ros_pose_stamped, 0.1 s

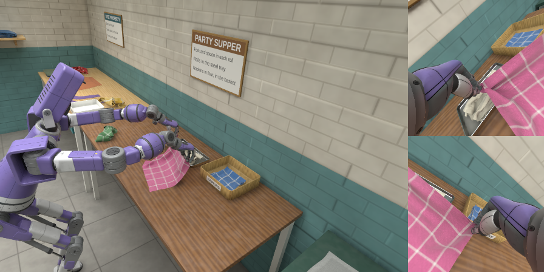R 773 -146 155, 18 0 -98, 97 14 17, 0, tips 12 41 125, 19 50 125, 4 53 127, -12 47 121. L 774 136 156, 18 -1 -98, -97 14 -17, 0, tips 14 -49 123, 22 -54 127, 3 -47 126, -13 -47 121. Base. Camera 346 -1264 937, 37 81 -46, 92 -38 7
right_pose: {position: {x: 0.7728, y: -0.1456, z: 0.1546}, orientation: {x: 0.654, y: 0.751, z: 0.057, w: 0.068}}
right_gripper: {position: 0.0000}
right_thumb: {thumb_x: 0.0124, thumb_y: 0.0406, thumb_z: 0.1251}
right_index: {index_x: 0.0192, index_y: 0.0501, index_z: 0.1254}
right_middle: {middle_x: 0.0040, middle_y: 0.0528, middle_z: 0.1270}
right_ring: {ring_x: -0.0123, ring_y: 0.0472, ring_z: 0.1214}
left_pose: {position: {x: 0.7737, y: 0.1364, z: 0.1555}, orientation: {x: -0.651, y: 0.754, z: -0.060, w: 0.064}}
left_gripper: {position: 0.0000}
left_thumb: {thumb_x: 0.0144, thumb_y: -0.0489, thumb_z: 0.1227}
left_index: {index_x: 0.0224, index_y: -0.0541, index_z: 0.1268}
left_middle: {middle_x: 0.0034, middle_y: -0.0470, middle_z: 0.1255}
left_ring: {ring_x: -0.0130, ring_y: -0.0467, ring_z: 0.1214}
base: {forward: 0.0000, left: 0.0000, turn_left: 0.000}

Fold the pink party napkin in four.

right_pose: {position: {x: 0.7629, y: -0.1458, z: 0.1646}, orientation: {x: 0.654, y: 0.752, z: 0.053, w: 0.066}}
right_gripper: {position: 0.0001}
right_thumb: {thumb_x: 0.0174, thumb_y: 0.0658, thumb_z: 0.1148}
right_index: {index_x: 0.0199, index_y: 0.0356, index_z: 0.1191}
right_middle: {middle_x: 0.0047, middle_y: 0.0432, middle_z: 0.1215}
right_ring: {ring_x: -0.0122, ring_y: 0.0480, ring_z: 0.1219}
left_pose: {position: {x: 0.7639, y: 0.1363, z: 0.1656}, orientation: {x: -0.653, y: 0.752, z: -0.058, w: 0.065}}
left_thumb: {thumb_x: 0.0179, thumb_y: -0.0652, thumb_z: 0.1149}
left_index: {index_x: 0.0195, index_y: -0.0369, index_z: 0.1199}
left_middle: {middle_x: 0.0046, middle_y: -0.0404, middle_z: 0.1219}
left_ring: {ring_x: -0.0130, ring_y: -0.0475, ring_z: 0.1214}
